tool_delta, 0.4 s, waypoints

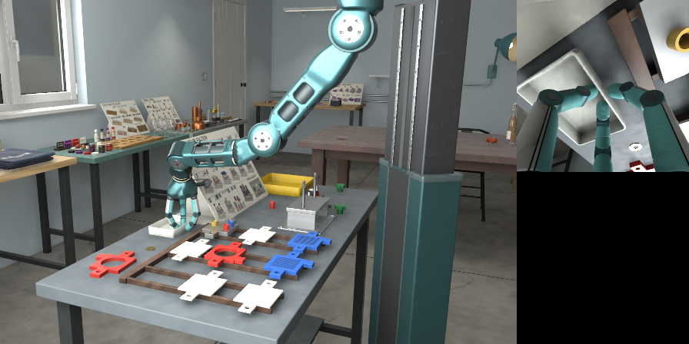R -225 493 1432, 0 100 0, 13 0 -99, 17, tips 0 -17 152, 14 8 152, -14 8 152. Base. Camera 1316, 0 22 98, 100 -1 0

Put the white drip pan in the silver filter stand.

R500500500500500500487t500506500i494496500m506496500 B500500500
